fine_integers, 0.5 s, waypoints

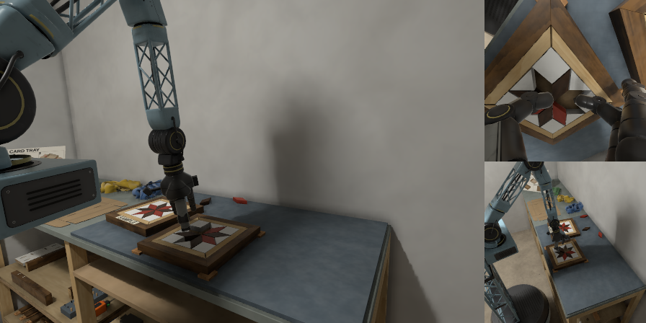R 535 -50 77, 15 -5 -99, 82 56 9, 37, tips 0 -32 158, 30 107 170, 0 28 160, -30 104 171. Base. Camera -181 -535 420, 92 36 -17, 36 -93 -4
53460,-5018,7651,14048,26358,379,3736,0,-3217,15775,3034,10717,17030,0,2849,16029,-3034,10436,17149,0,0,0

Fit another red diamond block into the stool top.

69016,4898,9130,14393,26649,-1580,3856,0,-3240,15782,3034,12458,15764,0,2897,16023,-3034,12365,15791,2,0,-2
